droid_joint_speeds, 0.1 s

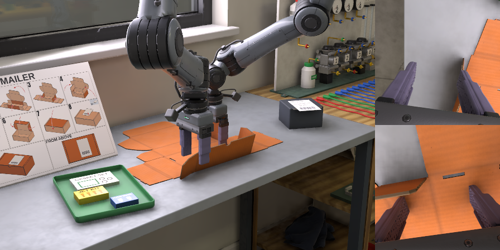R joints 22 5 -53 52 -38 -56 -19, 389 -42 15, 0 0 -100, -98 -20 0, 94. L joints -35 22 -35 111 13 -70 -50, 133 147 91, 0 0 -100, 98 20 0, 64. Torso joints 763. Base. Camera -1128 787 659, 85 -42 -32, -44 -90 -1

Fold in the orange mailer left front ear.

[0.00, -0.01, 0.00, -0.01, 0.00, 0.00, 0.00, 0.00, 0.05, -0.11, 0.08, -0.28, -0.12, 0.19, 0.01, 0.32, 0.001, 0.000, 0.000, 0.00]
